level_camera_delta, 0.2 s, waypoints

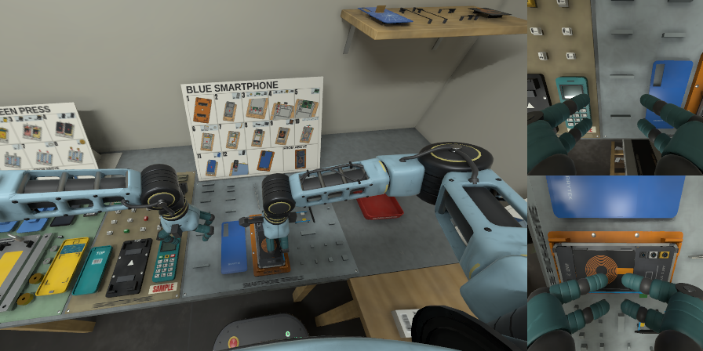R 31 564 236, 0 100 0, -13 0 99, 14, tips 18 -15 110, 19 15 110, -19 14 109, -19 -15 109. L -198 525 226, 0 100 0, 99 0 12, 60, tips 19 38 120, 19 -38 120, -19 -38 120, -19 38 120. Base. Head -8 50. Camera 600, 0 77 64, 100 0 0

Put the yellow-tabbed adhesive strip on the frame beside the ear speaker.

R513500512500477500499t500500500i500500500m500499499r500500500 L500500500500500500499t500500500i500500500m500500500r500500500 B500500500
